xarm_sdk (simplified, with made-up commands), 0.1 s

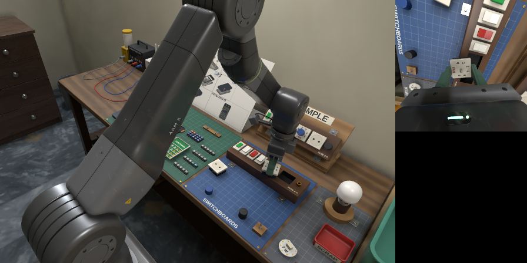R 620 -50 84, -1 0 -100, 94 34 -1, 47. Base. Camera 28 -288 679, 56 54 -63, 71 -70 4
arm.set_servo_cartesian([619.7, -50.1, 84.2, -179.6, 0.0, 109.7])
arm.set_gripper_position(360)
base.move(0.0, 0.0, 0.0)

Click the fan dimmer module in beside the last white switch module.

arm.set_servo_cartesian([642.9, -41.3, 85.7, -179.8, -0.1, 95.7])
arm.set_gripper_position(275)
base.move(-0.1, 0.1, 0.0)
